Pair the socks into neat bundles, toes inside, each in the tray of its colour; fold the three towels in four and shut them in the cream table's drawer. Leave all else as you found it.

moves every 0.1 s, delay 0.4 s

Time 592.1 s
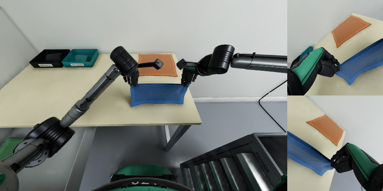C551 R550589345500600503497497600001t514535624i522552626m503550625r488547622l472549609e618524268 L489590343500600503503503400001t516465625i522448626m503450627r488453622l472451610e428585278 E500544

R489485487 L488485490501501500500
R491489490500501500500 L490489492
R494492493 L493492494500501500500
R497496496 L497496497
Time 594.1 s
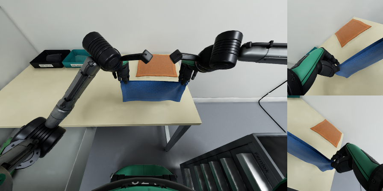C551 R542577336499600505500495600001t514535624i522552626m503550625r488547622l472549609e618520268 L481578336500600505500505400001t516465625i522447626m503450627r488453622l472451610e422583277 E500544

hold
hold
hold
hold
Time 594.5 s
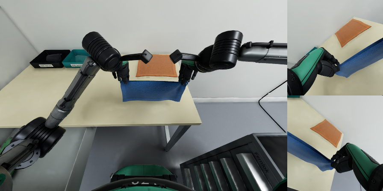C551 R542577336499600505500495600001t514535624i522552626m503550625r488547622l472549609e618520268 L481578336500600505500505400001t516465625i522447626m503450627r488453622l472451610e422583277 E500544

hold
hold
R500503501 L500503501
R500507501 L500507501499500500500
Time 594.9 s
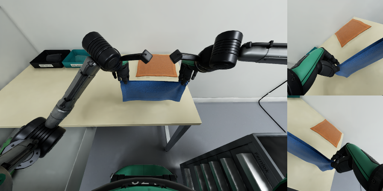C551 R542577336499600505500495600001t514535624i522552626m503550625r488547622l472549609e618520268 L481578336500600505500505400001t516465625i522447626m503450627r488453622l472451610e422583277 E500544

R500512503499500499500 L499512503
R500515505 L499515505499500500500
R500518508498500500500e494501508 L500518509498500500500
R501519512497500500500 L500519512497500500500
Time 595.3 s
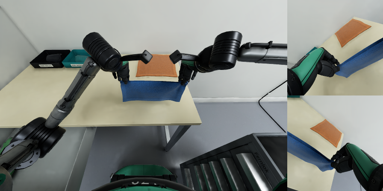C551 R542578336499600505500495600001t514535624i522552626m503550625r488547622l472549609e618520268 L481579336500600505500505400001t516465625i522447626m503450627r488453622l472451610e422583277 E500544

R501519515497500500500 L500519516497500500500
R501519518497500500500 L500518518498500500500
R501518518 L500518518498500501500
R501517518498500500500 L500518518
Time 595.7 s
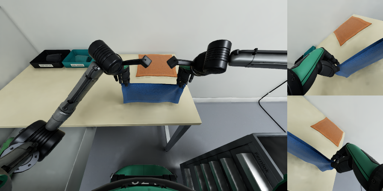C551 R542584338500600503500497600001t514535624i522552626m503550625r488547622l472549609e616521270 L481585339500600503500503400001t516465625i522448626m503450627r488453622l472451610e421585275 E500544

R501517517 L500517518499500500500
R501517518499500500500 L500517518499500500500
R501517518499500500500 L500517518498500500500
R501517519498500500500e488503513 L500517518
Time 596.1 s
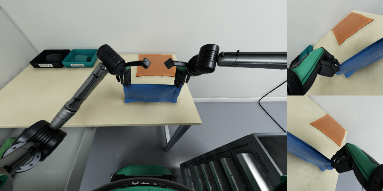C551 R542591345500600499500501600001t514535624i522552626m503550625r488547622l472549609e613522275 L481592345500600499500499400001t516465625i522448626m503451627r488453622l472451610e422585275 E500544

R500517519 L500516519499501500500
R500516519499501500500 L500516519499501500500
R501517518499501500500 L500516519499500500500
R501516518499500500500 L500516518499500500500
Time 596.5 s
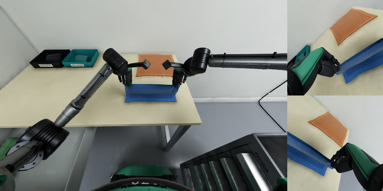C551 R542598352500600497500503600001t514535624i522552626m503550625r488547622l472549609e609524279 L481600352500600496500496400001t516465625i522448626m503451627r488453622l472451610e424585276 E500544

R501516518499500500500 L500516519499500500500
R501516519499500500500 L500516519499500500500
R501516519499500500500 L500516519499500500500
R501516519499500500500 L500516518
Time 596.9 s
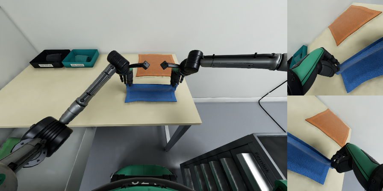C551 R542605360500600495500505600001t514535624i522552626m503550625r488547622l472549609e605526284 L481606360500600494500494400001t516465625i522448626m503451627r488453622l472451610e427584278 E500544

R501515517499500500500e486507510 L500514517499500500500
R501513515e487506509 L500512515
R500509512e489504507 L500509512
R500506508 L500506508
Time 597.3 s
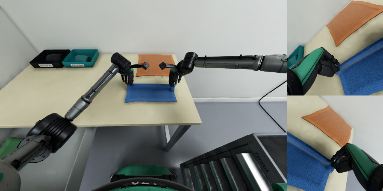C551 R542612367500600493500507600001t514535624i522552626m503550625r488547622l472549609e600530289 L481613367500600492500492400001t516465625i522448626m503451627r488453622l472451610e430583280 E500544

R501503504 L500502505
R501502501499500500500
hold
hold
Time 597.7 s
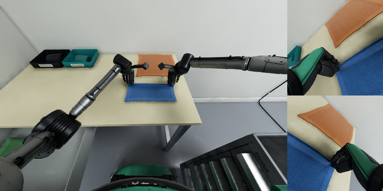C551 R542617373499600492500508600001t514535624i522552626m503550625r488547622l472549609e595533292 L481618373500600491500491400001t516465625i522448626m503451627r488453622l472451610e434582283 E500544

hold
Rt506539480i497477488m502490494r500502500l500502500 Lt504461480i496523489m502511493r500498500l500498500
R500499501t503520492i499493496m501503498r499511501l498508501 L500500501t502480491i498505497m501497497r499488501l499493501
R500499502t501496499i499513499m500516500r499521501l499519501 L500500502t500504499i499488500m500481501r499479501l499481501
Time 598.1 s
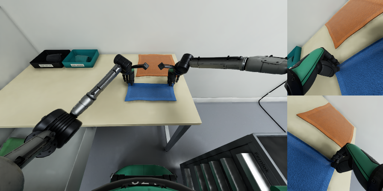C551 R542617373499600491500509600001t514535624i522552626m503550625r488547622l472549609e593533293 L481618374500600492500492400001t516465625i522448626m503451627r488453622l472451610e434581283 E500544

R500499503501500499500t500487500i499519499m498519500r500522500l500520500 L500500503t499513500i499481499m500480499r500478500l500480500
R500499503t501483501i499519499m499519500 L500499504t499517500i499483498m501482498
R500499504501500500500t500486501m500510500r501507499l501507499 L500498504i499488499m501491499r501493499l501493499
R500498504t500495500i500503500m500503500l501505499 L500498503501500500500t500505500i500496500m501497500l501495499
R500499504 L500498503
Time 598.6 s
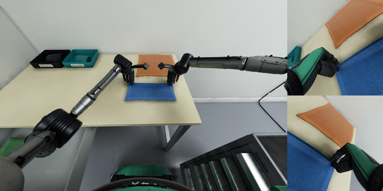C551 R542617374499600491500509600004t515536624i522556626m505556625r487557622l471557610e593533293 L481618374500600492500492400005t516463624i522444627m503444626r487443622l471443610e435581284 E500544

R499498503t500501500l500502500 L500499503i500501500
R499499503501500500500t500501500 L500499504501500500500t500499500i500501500
R500499502
R500499502 L500499501
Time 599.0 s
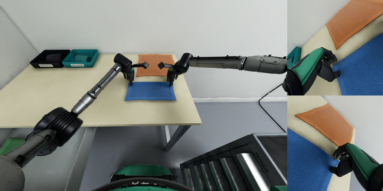C551 R542617375500600492500508600038t515520624i521574625m504573625r488572621l472573609e593534293 L481618375500600492500492400037t515479624i521427625m504427625r488428621l472428610e435580284 E500544

hold
L500499500
hold
hold
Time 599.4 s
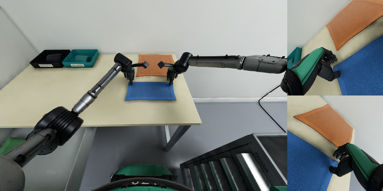C551 R542617377500600493500507600036t515521624i521572625m504572625r488572621l472575609e592534294 L481618377500600493500493400036t515479624i521428625m504428625r488428621l473425609e436580285 E500544

R500492499501499500500t500494500i500506500m500506500r500507500l500506500 L500492500501502500500t500506500i500494500m500494500r500493500l500494500
R500485499502497500500t500492500i500508500m500508500r500509500l500508500 L500485500502503500500t500508500i500492500m500492500r500491500l500493500
R500479498503494500500 L500479500503506500500
R500480496502490500500 L500480499502509500500l500496500
R499482493502486501500 L501482498502514500500r500499500
R499486490501483501500 L502486497501517500500e487494502
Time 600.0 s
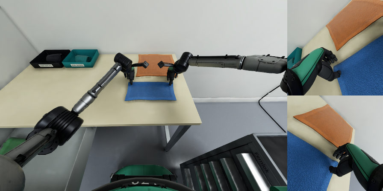C551 R542616377500600493500507600038t515521624i521573625m504573625r488573621l472576610e592534294 L481617377500600493499493400037t515479624i521427625m504427625r488427621l473424609e435580285 E500544

R497489485501481501500e515493489 L503488496501519499500
R496490481501480500500 L504490495501520499500
R495492477500480500500 L505492493501520499500
R495493475500481501500 L507493492501519500500
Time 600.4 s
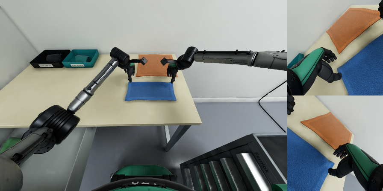C551 R542608376500600497487503599051t515514624i521580625m504580625r488581621l472582609e597531291 L481609377499600497487497401051t515486624i521420625m504420625r488419621l472417609e433578285 E500544

R495494475500481501500 L507494491500519500500
R494495475501481501500 L508496491500519500500
R493497476500480501500 L508497491500520499500
R492499477500480501500 L509498492501520499500
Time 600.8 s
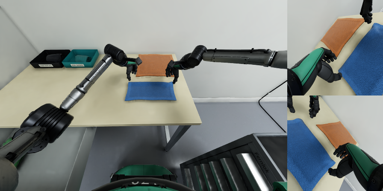C551 R541604369501600499461502592052t515514624i521580625m504580625r488581621l472582609e603528286 L483605375500600499461499408052t515487624i521420625m504420625r488419621l472417609e428577286 E500544

R491500479500481500500e505502495 L509499492501519499500
R490500481500482500500e503501497 L511500492500519500500
R488500482500482501500 L513500492500519500500
R486500482500482501500 L515500492500519500500
